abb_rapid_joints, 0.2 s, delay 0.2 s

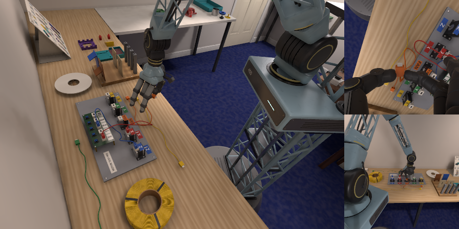R joints -17 45 -35 124 -118 -30 63, 577 -96 163, 3 4 -100, 65 76 5, 14, tips 0 -23 157, 30 99 174, 0 14 160, -30 100 174. Torso joints 666. Base. Camera 601 589 762, -14 -68 -72, -99 7 12
MoveAbsJ [-17.4,44.8,-34.6,124.5,-117.7,-29.6,63.2], vmax, fine, tool0;
g_MoveTo 13.7;
Set_thumb [0.0,-22.8,157.0];
Set_index [30.3,99.4,173.8];
Set_middle [0.0,14.2,160.4];
Set_ring [-30.3,99.7,174.2];
Set_torso [665.6];
Set_base [0.0,0.0,0.0];

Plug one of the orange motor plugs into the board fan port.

MoveAbsJ [-15.5,51.6,-37.1,108.6,-125.9,-38.2,65.5], vmax, fine, tool0;
g_MoveTo 0.0;
Set_thumb [0.0,-19.3,155.6];
Set_index [30.3,100.2,173.8];
Set_middle [0.0,8.8,157.8];
Set_ring [-30.3,99.7,174.3];
